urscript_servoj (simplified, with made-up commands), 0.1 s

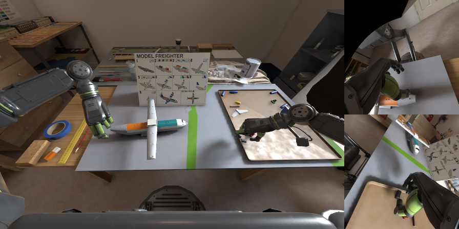R joints 56 84 -72 103 119 -58 -69, 372 -352 34, -1 0 -100, 27 96 0, 23, tips 17 21 106, 17 73 108, 6 43 74, -10 40 66, -21 39 59. L joints 85 59 -82 97 122 -109 -109, 363 285 135, -1 1 -100, 90 43 0, 55, tips 15 -11 124, 23 -82 125, 6 -82 125, -10 -41 66, -22 -39 60. Torso joints 277. Base. Head 0 49. Camera 99 -1 535, 65 0 -76, 0 -100 0
right: servoj([0.9760, 1.4677, -1.2489, 1.8025, 2.0734, -1.0162, -1.2122])
right: rq_move(195)
right: set_thumb([0.017, 0.021, 0.106])
right: set_index([0.017, 0.073, 0.108])
right: set_middle([0.006, 0.043, 0.074])
right: set_ring([-0.010, 0.040, 0.066])
right: set_little([-0.021, 0.039, 0.059])
left: servoj([1.4794, 1.0219, -1.4360, 1.6902, 2.1333, -1.9010, -1.9085])
left: rq_move(108)
left: set_thumb([0.015, -0.011, 0.124])
left: set_index([0.023, -0.082, 0.125])
left: set_middle([0.006, -0.082, 0.125])
left: set_ring([-0.010, -0.041, 0.066])
left: set_little([-0.022, -0.039, 0.060])
set_torso([0.277])
set_base([0.000, 0.000, 0.0000])
set_head([-0.0011, 0.8598])

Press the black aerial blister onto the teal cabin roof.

right: servoj([0.9449, 1.4542, -1.2631, 1.7855, 2.0720, -0.9804, -1.2425])
right: set_thumb([0.017, 0.020, 0.106])
right: set_index([0.016, 0.073, 0.108])
left: rq_move(107)
left: set_index([0.023, -0.081, 0.125])
left: set_middle([0.006, -0.083, 0.125])
left: set_little([-0.021, -0.039, 0.059])
set_base([0.000, 0.000, 0.0006])
